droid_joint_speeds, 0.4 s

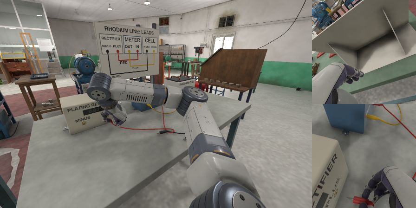R joints 112 60 -94 105 77 -108 163, 554 -364 31, 53 16 -83, -32 -87 -37, 1, tips 17 34 107, 19 56 108, 6 45 65, -10 42 57, -22 41 52. L joints 5 101 45 114 103 -97 31, 378 393 177, 0 0 -100, -100 0 0, 96, tips 15 12 123, 21 -106 124, 4 -106 125, -13 -107 122, -28 -104 102. Torso joints 388. Head -55 23. Camera 103 -76 336, 52 -75 -39, -82 -57 0

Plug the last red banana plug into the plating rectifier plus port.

[-0.04, -0.12, 0.00, -0.23, -0.01, -0.02, 0.01, 1.00, 0.000, 0.000, 0.000, 0.000, 0.000, 0.000, 0.000, 0.000, 0.000, 0.000, 0.000, 0.000, 0.000, 0.000, 0.000, 0.00, 0.00, 0.00, 0.00, 0.00, 0.00, 0.00, 0.00, 0.000, 0.000, 0.000, 0.000, 0.000, 0.000, 0.000, 0.000, 0.000, 0.000, 0.000, 0.000, 0.000, 0.000, 0.000, 0.000, 0.00, 0.00]
